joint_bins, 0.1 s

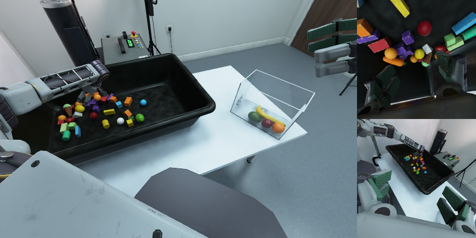R joints 60 38 -24 107 -70 89 -25, 510 -91 550, -1 85 -52, 100 -1 -4, 112. L joints 42 75 -56 78 42 -85 -68, 495 771 140, -11 63 -77, -97 -24 -6, 96. Torso joints 172. Camera 97 34 705, 60 27 -75, 41 -91 0

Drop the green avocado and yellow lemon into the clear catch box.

128 128 128 128 128 128 128 255 126 128 126 123 126 134 123 218 128
